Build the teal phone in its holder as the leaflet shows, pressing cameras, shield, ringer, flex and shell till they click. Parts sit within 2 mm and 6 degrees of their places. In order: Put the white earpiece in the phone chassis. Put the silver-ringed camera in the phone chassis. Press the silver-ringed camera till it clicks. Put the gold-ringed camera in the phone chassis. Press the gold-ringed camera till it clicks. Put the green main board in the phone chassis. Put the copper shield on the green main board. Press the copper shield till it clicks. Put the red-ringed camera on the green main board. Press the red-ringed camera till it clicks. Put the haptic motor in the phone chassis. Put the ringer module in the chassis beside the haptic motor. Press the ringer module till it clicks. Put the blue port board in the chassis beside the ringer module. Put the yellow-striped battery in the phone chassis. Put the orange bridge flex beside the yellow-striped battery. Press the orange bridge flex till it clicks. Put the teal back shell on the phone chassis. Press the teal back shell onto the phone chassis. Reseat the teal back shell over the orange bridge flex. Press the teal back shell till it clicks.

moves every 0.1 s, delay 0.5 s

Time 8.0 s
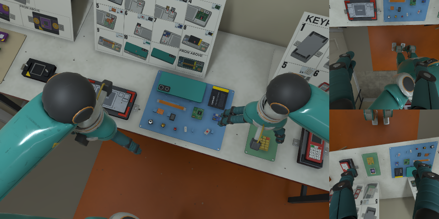C571 R550678293500600499407500538126t500425646i512574647m488574647e609632248 L464653283499600500593501462126t500575645i512426647m488426647e414624237

hold
B500501500
B501504501
B501508501
B502512502
B502515502
B503519503
B503523503
B504526504
B504528504
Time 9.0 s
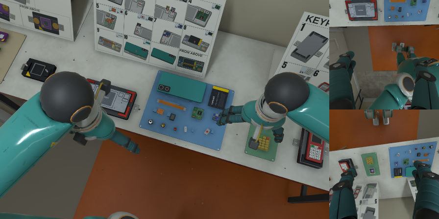C571 R548678294500600499407500537126t500425646i512574647m488574647e606632250 L462653284499600500593501463126t500575645i512426647m488426647e411624238

B504531504
B505533505
B505535505
B505536505
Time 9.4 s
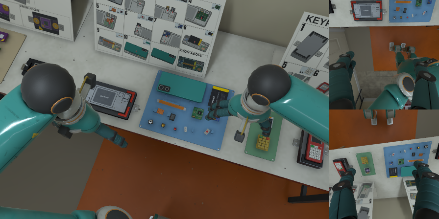C571 R540678299500600499407500536126t500425646i512574647m488574647e597632256 L454653288499600500593501463126t500575645i512426647m488426647e402624242

B505537505
B506538506
B506539506
B506539506
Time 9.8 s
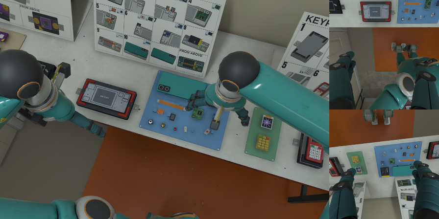C571 R526678306500600499406500535126t500425646i512574647m488574647e584632264 L440653294499600500594501465126t500575645i512426647m488426647e389624247

B505538505
B505537505
B505535505
B505534505
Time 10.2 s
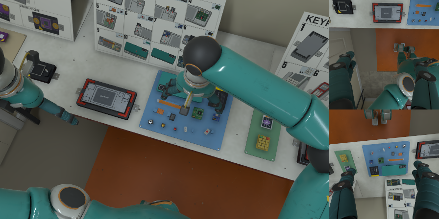C571 R510678315500600499406500534126t500425646i512574647m488574647e568632274 L424653301499600500594501466126t500575645i512426647m488426647e374624253

B505532505
B504530505
B504527504
B504524503
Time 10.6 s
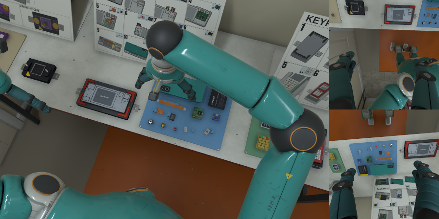C571 R493678323500600499405500532126t500425646i512574647m488574647e553632283 L408653308499600500595501468126t500575645i512426647m488426647e358624259

B503520503
B502517503
B502514502
B502510501
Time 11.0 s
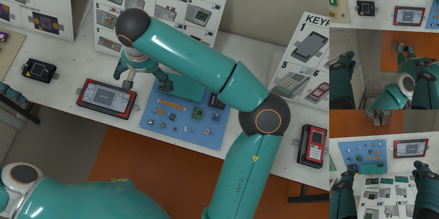C571 R479678330500600499405500531126t500425646i512574647m488574647e540632290 L394653313499600500595501469126t500575645i512426647m488426647e346624264

B501506501
hold
hold
hold
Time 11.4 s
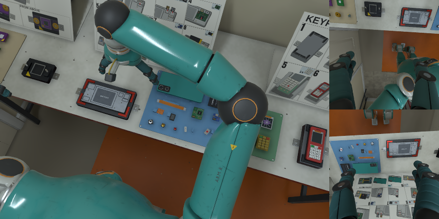C571 R471678334500600499405500530126t500425646i512574647m488574647e532632294 L386653316499600500595501470126t500575645i512426647m488426647e339624266

hold
hold
hold
hold
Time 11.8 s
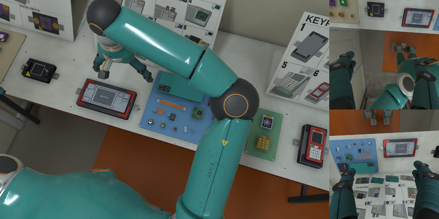C571 R468678335500600499404500530126t500425646i512574647m488574647e531632295 L383653317499600500595501470126t500575645i512426647m488426647e337624267

hold
hold
hold
hold
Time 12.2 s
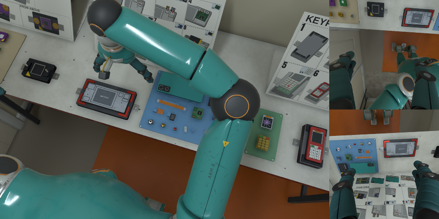C571 R469678335500600499404500530126t500425646i512574647m488574647e531632295 L384653317499600500595501470126t500575645i512426647m488426647e337624267

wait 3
R509505499t500505500i500495500m500495500 L499509505e493508510
R520511497t500512500i500488500m500488500 L499519512e487515520
R530517496t500511500i500489500m500489500 L499530518
R536520495t500510499i500490499m500490499 L498536522
R540522494t500507499i500489499m500489499 L498539523
R540521493t500506500i500489500m500489500 L498540524
R540521494t500506500i500488500m500488500e533509482 L497541524
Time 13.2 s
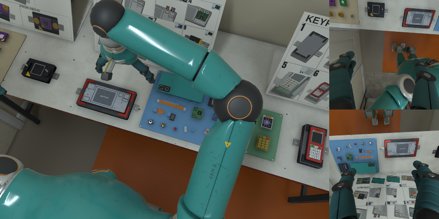C571 R473680334500600499405500530120t500431646i512568647m488568647e535633294 L383657319499600500595501470126t500575645i512426647m488426647e334627271

R539522494t500506500i500494500m500494500 L497541524
R539522494t500508500i500495500m500495500 L497540524
R539521494t500508500 L498539524
R536519495500501499500t500505501i500492500m500492500 L498536522
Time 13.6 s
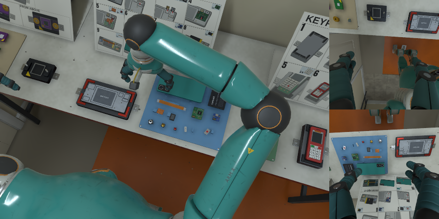C571 R489689331500600499405500530095t500442645i512554646m488554646e551638289 L382673329499600499595500470126t500575645i512426647m488426647e331633279

R531516495t500499500i500499500m500499500 L498530519
R522512497t500501500i500498500m500498500 L498522513
R514508498t500514499i500491500m500491500 L499514508
R508505499t500503500i500502500m500502500 L500508505501500499500
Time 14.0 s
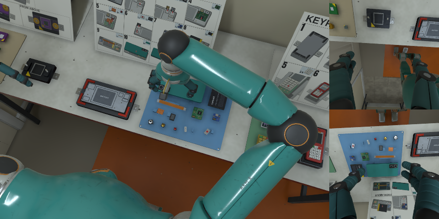C571 R506698328500600499404500530080t500450646i512547647m488547647e564644280 L381691340499600499595500470126t500575645i512426647m488426647e329640288

R505502499501500500500t500499500 L500504503
hold
hold
hold
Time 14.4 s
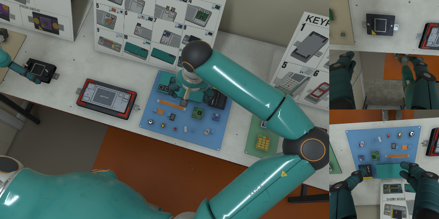C571 R516704327500600499405500530070t500454646i512542647m488542647e570647274 L381701346499600499595500470126t500575645i512426647m488426647e328645294

hold
hold
R498507496500494500500t500506493i500491490m500491490 L500500500
R497514491499487500500t500511488i500488485m500488485e502502498
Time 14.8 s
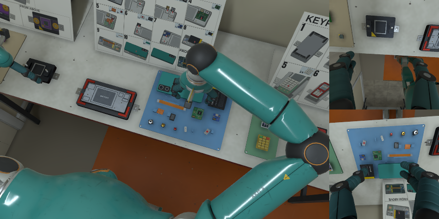C571 R518704327500600500405500530074t500454646i512545647m488545647e571648273 L381702347500600500595500470126t500575645i512426647m488426647e328645293

R496516489499480500500t500512485i500488486m500488486
R496515489500473500500t500510489i500490492m500490492
R497515490500468500500t500507494i500490497m500490497
R497516490500467500500i500490499m500490499
R496516490500466500500t500503500i500495500m500495500
R496516490499465500500t500505501i500495500m500495500e502505500
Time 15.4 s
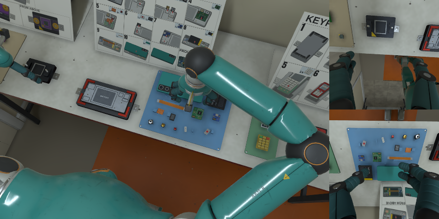C571 R517708324500600499402500518055t500462638i512534636m488534636e572649273 L381702347500600500595500470126t500575645i512426647m488426647e329645293

R497516489499465500500t500507501i500496500m500496500e502507500
R496515490500465500500t500505500e503509500
R497516490500465500500t500504500e504509499
R497516490500466500500t500503500e501508501
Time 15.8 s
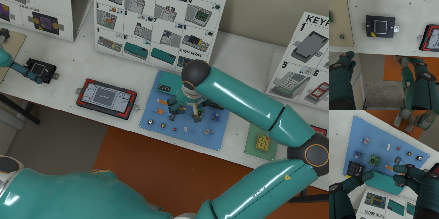C571 R515715319500600500404500471035t500471629i512523631m488523631e574653272 L381702347500600500595500470126t500575645i512426647m488426647e329645293

R497517490499468500500t500500499i500498499m500498499e502509501
R496517491499470500500t500504497i500495498m500495498e501509503
R497515493500476500500t500501499i500499500m500499500
R498512495500484500500t500504498i500498499m500498499
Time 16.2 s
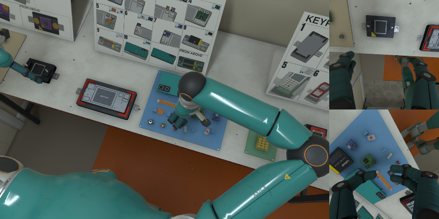C571 R513722315500600499432499426025t500477630i512519631m488519631e575656272 L381702347500600500595500470126t500575645i512426647m488426647e329645293

R499508496500491500500t500500501i500502501m500502501
R500505498500496500500i500502501m500502501
R500502500t500499502
hold
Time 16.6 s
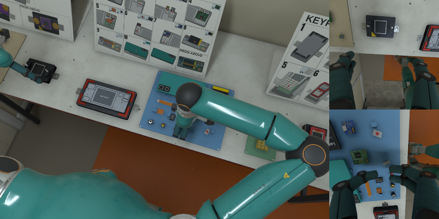C571 R512729311500600499473499404019t500480628i512516629m488516629e575660273 L381702347500600500595500470126t500575645i512426647m488426647e329645293

hold
hold
hold
R500504500
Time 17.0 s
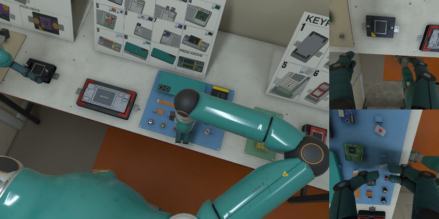C571 R511732309500600499485499401019t500481629i512517630m488517630e576662273 L381702347500600500595500470126t500575645i512426647m488426647e329645293

R500508500
R500510500500499501500
R500509500
R500506500
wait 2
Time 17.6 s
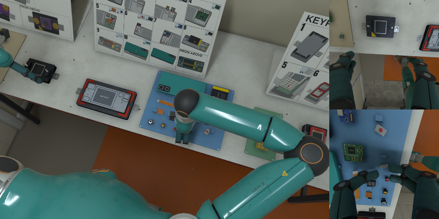C571 R511734310500600499484499401020t500481630i512518631m488518631e576663274 L381702347500600500595500470126t500575645i512426647m488426647e329645293

R500501500
hold
hold
hold
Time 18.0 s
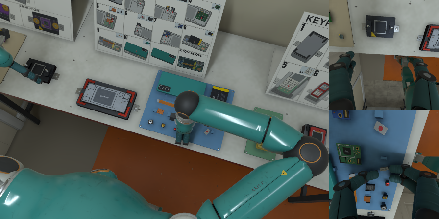C571 R511737310499600499485499401020t500481630i512518631m488518631e576664274 L381702347500600500595500470126t500575645i512426647m488426647e329645293

Rt500506500i500495500m500495500
hold
Ri500495500m500495500
Rt500504500i500495500m500495500
Rt500500499i500498499m500500499
Rt500500498
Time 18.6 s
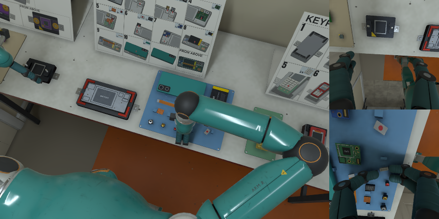C571 R511737310499600499485499401018t500482630i512517631m488517631e576664274 L381702347500600500595500470126t500575645i512426647m488426647e329645293

hold
Rt500503499i500497499m500498500
R500499499t500503499m500498500
R500496499
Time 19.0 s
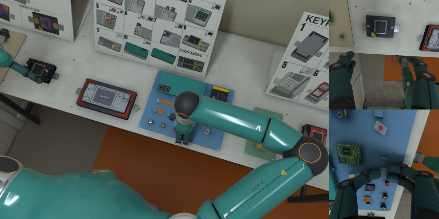C571 R511737310499600499485499401010t500485631i512514632m488511630e576664274 L381702347500600500595500470126t500575645i512426647m488426647e329645293

R500492500
R500487501i500496498
R500487501
R500492500
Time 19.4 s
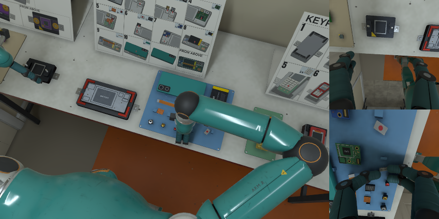C571 R511737310499600499485499401011t500485630i512514631m488511630e576664274 L381702347500600500595500470126t500575645i512426647m488426647e329645293

R500497500
hold
hold
hold
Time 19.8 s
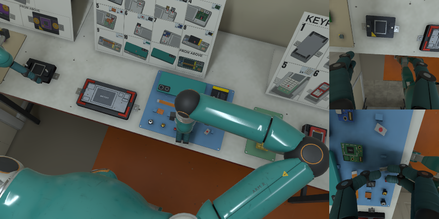C571 R511732310499600499485499401010t500485630i512514631m488511630e576662273 L381702347500600500595500470126t500575645i512426647m488426647e329645293

R491498505500506500500
R481495510500512500500
R474494513500520499500e480495525
R472494515500527499500e477494526
R472494515500530500500e476493524
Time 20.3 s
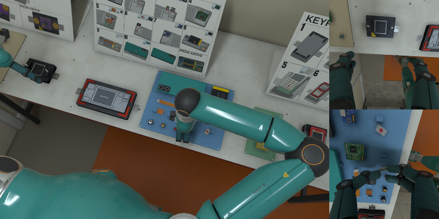C571 R511731310499600499485499401010t500485630i512514631m488511630e576662273 L381702347500600500595500470126t500575645i512426647m488426647e329645293

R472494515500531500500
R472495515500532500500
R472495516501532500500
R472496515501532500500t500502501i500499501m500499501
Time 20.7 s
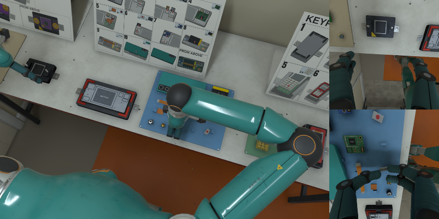C571 R503729314500600499463499407010t500485630i512514631m488511630e568660283 L381702347500600500595500470126t500575645i512426647m488426647e328645293

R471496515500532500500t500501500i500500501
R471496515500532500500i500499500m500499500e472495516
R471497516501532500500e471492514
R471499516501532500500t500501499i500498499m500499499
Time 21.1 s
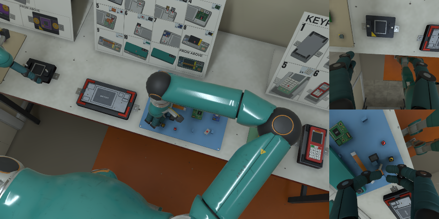C571 R491727321500600498425499434007t500487629i512511630m488511630e557658292 L381702347500600500595500470126t500575645i512426647m488426647e329645293

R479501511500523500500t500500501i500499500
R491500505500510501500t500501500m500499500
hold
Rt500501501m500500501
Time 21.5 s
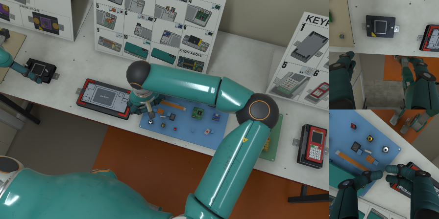C571 R478725328501600498403500476005t500488629i512510630m488510630e545656300 L381702347500600500595500470126t500575645i512426647m488426647e328645293

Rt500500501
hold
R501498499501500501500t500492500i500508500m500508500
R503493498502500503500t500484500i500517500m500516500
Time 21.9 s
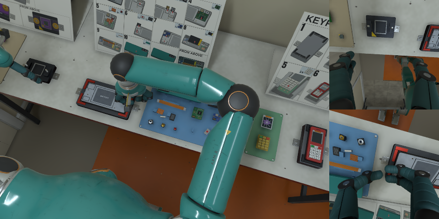C571 R471725332500600498400500503003t500489629i512509630m488509630e539656302 L381702347500600500595500470126t500575645i512426647m488426647e328645293

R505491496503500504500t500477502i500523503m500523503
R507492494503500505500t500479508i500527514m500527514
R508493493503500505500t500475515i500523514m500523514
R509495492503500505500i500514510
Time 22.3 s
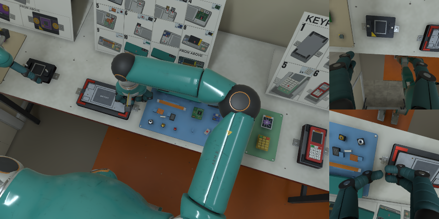C571 R471725332500600498400500503003t500489630i512509630m488510631e540656302 L381702347500600500595500470126t500575645i512426647m488426647e328645293

R509496491504500505500t500489507i500509504m500509504
R510497491504500505500i500505502
R510498491503500505500
R510500492503500505500
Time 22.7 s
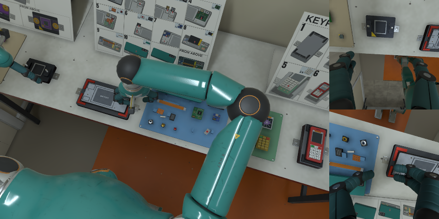C571 R474722330493600503400493503055t500465635i512536639m488537640e547655298 L381702347500600500595500470126t500575645i512426647m488426647e328645293

R510500492503500505500
R510501491503500505500
R510502491503500504500
R510504492503500504500t500499500
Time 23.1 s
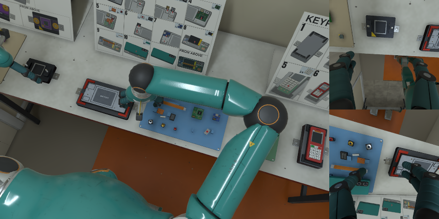C571 R478720326486599509401486503083t500450646i512549646m488549646e556655292 L381702347500600500595500470126t500575645i512426647m488426647e328645293

R509506493503501505500
R507508494504501505500e515505485
R505508495503500505500e512503487
R503506497502500504500
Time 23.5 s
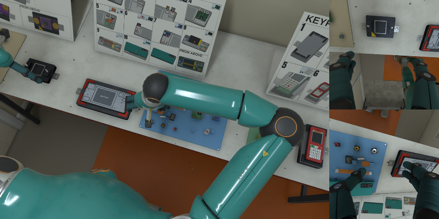C571 R482720323479597514402478502083t500450645i512550646m488550646e564657286 L381702347500600500595500470126t500575645i512426647m488426647e328645293

R501504499502500502500
R500501500
hold
hold
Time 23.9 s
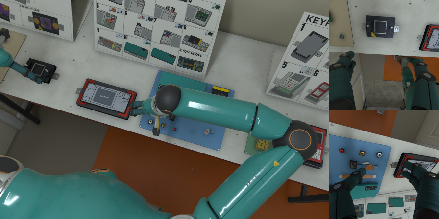C571 R485723320472594519404471501084t500449645i512550646m488550646e571659279 L381702347500600500595500470126t500575645i512426647m488426647e328645293

hold
hold
R499504501
R498508502499501500500
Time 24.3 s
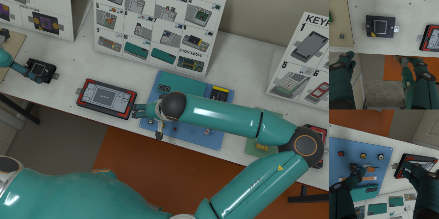C571 R485724319470593521405469501084t500449645i512550646m488550646e572660278 L381702347500600500595500470126t500575645i512426647m488426647e329645293

R498509502499502500500
R499508502500503499500
R500505501500503499500
R500503500
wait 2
R498501500
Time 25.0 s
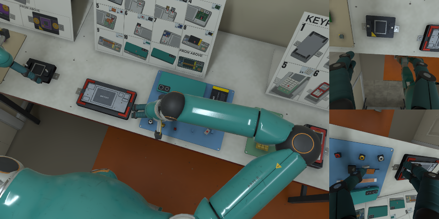C571 R485727320470593521405469503084t500449645i512550646m488550646e571662280 L381702347500600500595500470126t500575645i512426647m488426647e329645293

R497501500
R495501501
R494501501
R494500501
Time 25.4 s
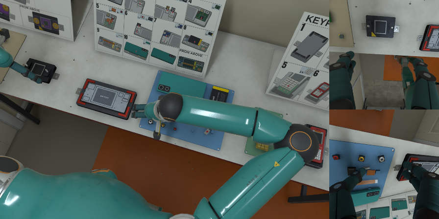C571 R485728320471593521405470505083t500449645i512550646m488550646e571662280 L381702347500600500595500470126t500575645i512426647m488426647e329645293

R494500501
R494501501
R495501500
R497501500t500501500
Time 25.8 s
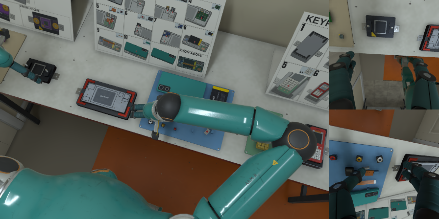C571 R483728320472593521405470504084t500449645i512550646m488550646e569662282 L381702347500600500595500470126t500575645i512426647m488426647e329645293

hold
R501500500t500501501
R503500500
R502497500
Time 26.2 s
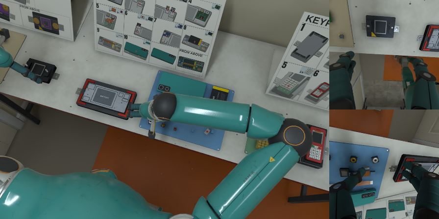C571 R481728320472593521405470505084t500449645i512550646m488550646e568662284 L381702347500600500595500470126t500575645i512426647m488426647e329645293

R501494500t500499500
R500491500
R501491500
R501493499499496498500
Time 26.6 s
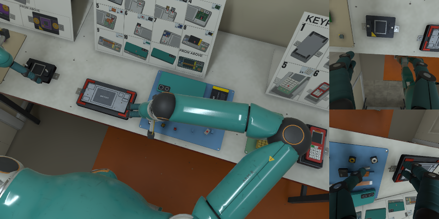C571 R481728320472593521405470504083t500450646i512550646m488550646e568662284 L381702347500600500595500470126t500575645i512426647m488426647e329645293

R502495497499491497500
R503496497498484495500
R504497497498479493500
R503498496497476493500
